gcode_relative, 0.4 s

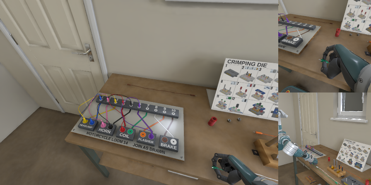R 343 -246 867, 2 54 -84, 100 -1 1, 0, tips 17 36 106, 23 54 108, 6 44 64, -10 41 58, -21 40 52. Base. Camera 131 15 1432, 70 18 -69, 24 -97 0

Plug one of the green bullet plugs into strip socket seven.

G91 G1 X0.0 Y-0.4 Z7.4 A0.0 B0.0 C0.0 S0.3
M100 (thumb) 1.0 -1.0 1.0
M100 (index) 0.5 0.9 1.1
M100 (middle) 0.0 1.0 -1.7
M100 (ring) -0.9 0.7 -1.3
M100 (little) -0.5 1.2 -1.2
